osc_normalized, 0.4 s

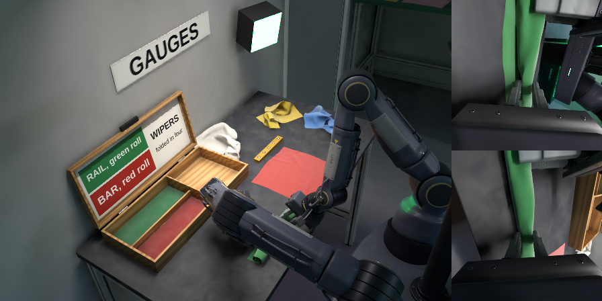R 426 -59 30, 61 5 -79, 79 7 61, 22. L 431 69 29, -78 -6 -62, -62 -6 79, 21. Base. Camera -66 760 1068, 53 -59 -62, -78 -63 -7

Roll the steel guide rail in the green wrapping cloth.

[-0.033, -0.007, 0.000, 0.000, 0.000, 0.000, 0.72, -0.033, 0.000, -0.001, -0.001, -0.003, 0.007, 0.35, 0.000, 0.000, 0.000]
